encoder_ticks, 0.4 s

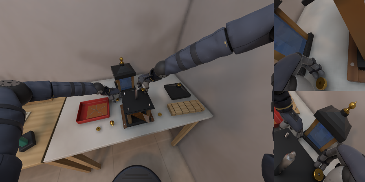R joints 131 13 -147 104 90 -15 55, 559 -39 180, 0 0 -100, 82 57 0, 31, tips 15 23 124, 23 69 125, 6 70 125, -10 40 66, -21 39 60. L joints 90 38 -121 85 80 -22 18, 613 158 15, 2 0 -100, -78 63 -2, 35, tips 16 -22 124, 24 -71 126, 6 -72 125, -9 -40 66, -21 -39 59. Torso joints 696. Base. Head 0 45. Camera 132 0 590, 71 0 -70, 0 -100 0
3539,2195,380,3226,3075,1880,2673,31,15,23,124,23,69,125,6,70,125,-10,40,66,-21,39,60,3076,2482,666,3020,2956,1800,2250,35,16,-22,124,24,-71,126,6,-72,125,-9,-40,66,-21,-39,59,696,0,0,2048,2049,2558

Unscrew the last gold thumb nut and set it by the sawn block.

3465,2203,535,3241,2883,1506,3147,31,15,24,124,23,69,125,6,69,125,-10,40,66,-21,39,60,3074,2481,666,3018,2957,1803,2249,35,16,-21,125,24,-71,126,6,-73,125,-10,-40,66,-21,-39,59,696,0,0,2048,2049,2558
